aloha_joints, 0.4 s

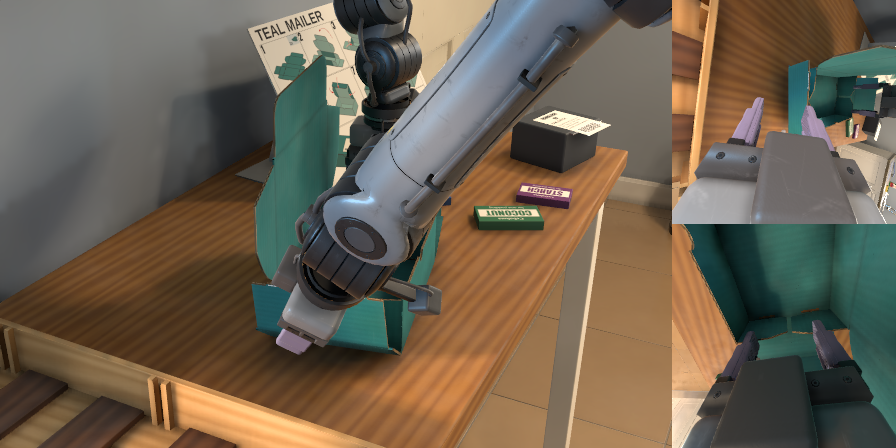R joints 65 22 -120 88 -50 -21 67, 361 -124 934, -1 1 -100, 100 -5 -1, 78. L joints 42 64 -99 94 -4 7 99, 394 253 978, 34 -61 -72, -24 -79 56, 56. Torso joints 783. Base. Camera 220 1016 1457, 17 -89 -43, -98 -18 0
[0.726, 1.110, -1.727, 1.649, -0.071, 0.128, 1.727, 0.60, 1.142, 0.385, -2.095, 1.536, -0.866, -0.361, 1.176, 0.83, 0.783, 0.000, 0.000, 0.000]

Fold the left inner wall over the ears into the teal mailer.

[0.552, 1.004, -1.666, 1.489, 0.137, 0.158, 1.878, 0.60, 1.130, 0.380, -2.100, 1.526, -0.857, -0.363, 1.174, 0.83, 0.783, 0.000, 0.000, 0.000]
